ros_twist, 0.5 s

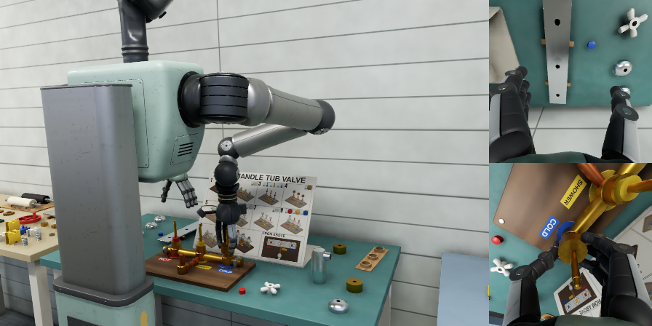R 313 -93 79, 4 3 -100, 73 68 5, 40, tips 0 -26 144, 23 25 146, 0 31 147, -23 19 145. L 537 268 135, 1 0 -100, 8 100 0, 126, tips 0 76 145, 23 -73 146, 0 -74 147, -23 -75 147. Base. Camera -732 -697 545, 88 45 -17, 45 -89 -4

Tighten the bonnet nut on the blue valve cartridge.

right_twist: {linear: {x: 0.005, y: 0.001, z: -0.001}, angular: {x: 0.00, y: 0.00, z: 1.85}}
right_gripper: {position: 0.053}
right_thumb: {thumb_x: 0.000, thumb_y: -0.018, thumb_z: 0.000}
right_index: {index_x: 0.000, index_y: 0.016, index_z: 0.000}
right_middle: {middle_x: 0.000, middle_y: 0.015, middle_z: 0.000}
right_ring: {ring_x: 0.000, ring_y: 0.023, ring_z: 0.002}
left_twist: {linear: {x: 0.000, y: 0.001, z: 0.000}, angular: {x: 0.00, y: 0.00, z: 0.00}}
left_gripper: {position: 0.126}
left_thumb: {thumb_x: 0.000, thumb_y: 0.000, thumb_z: 0.000}
left_index: {index_x: 0.000, index_y: 0.000, index_z: 0.000}
left_middle: {middle_x: 0.000, middle_y: 0.000, middle_z: 0.000}
left_ring: {ring_x: 0.000, ring_y: 0.000, ring_z: 0.000}
cmd_vel: {linear: {x: 0.000, y: 0.000}, angular: {z: 0.000}}
